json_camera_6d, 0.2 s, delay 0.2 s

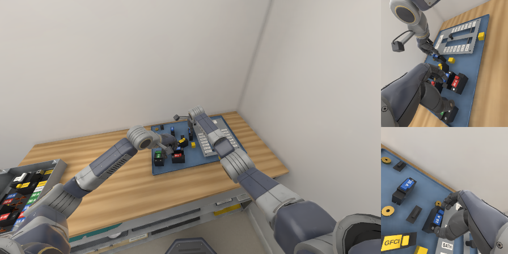R 2 10 846, 0 73 68, -11 -68 73, 53, tips 15 13 124, 24 81 126, 6 81 126, -10 40 66, -21 39 59. L -104 126 648, 0 73 69, -52 58 -62, 53, tips 15 -13 124, 24 -80 125, 7 -81 126, -10 -41 66, -21 -39 59. Base. Head -3 43. Camera 673, 0 -73 -68
{"right": {"position": [0.002, 0.010, 0.846], "rotation": [-0.994, 0.076, -0.084, -0.113, -0.675, 0.729], "gripper": 0.053, "thumb": [0.015, 0.013, 0.124], "index": [0.024, 0.081, 0.126], "middle": [0.006, 0.081, 0.126], "ring": [-0.010, 0.040, 0.066], "little": [-0.021, 0.039, 0.059]}, "left": {"position": [-0.104, 0.126, 0.648], "rotation": [0.854, 0.357, -0.378, -0.520, 0.585, -0.623], "gripper": 0.053, "thumb": [0.015, -0.013, 0.124], "index": [0.024, -0.080, 0.125], "middle": [0.007, -0.081, 0.126], "ring": [-0.010, -0.041, 0.066], "little": [-0.021, -0.039, 0.059]}, "base": [0.000, 0.000, 0.000], "head": [-0.051, 0.749]}

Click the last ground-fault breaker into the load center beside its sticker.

{"right": {"position": [-0.001, 0.025, 0.859], "rotation": [-0.993, 0.083, -0.089, -0.122, -0.680, 0.723], "gripper": 0.053, "thumb": [0.015, 0.012, 0.124], "index": [0.024, 0.080, 0.126], "middle": [0.006, 0.081, 0.126], "ring": [-0.010, 0.040, 0.065], "little": [-0.021, 0.039, 0.059]}, "left": {"position": [-0.103, 0.126, 0.648], "rotation": [0.854, 0.357, -0.378, -0.520, 0.585, -0.622], "gripper": 0.053, "thumb": [0.015, -0.012, 0.124], "index": [0.024, -0.080, 0.125], "middle": [0.007, -0.081, 0.126], "ring": [-0.010, -0.041, 0.065], "little": [-0.021, -0.039, 0.059]}, "base": [0.000, 0.000, 0.000], "head": [-0.051, 0.749]}
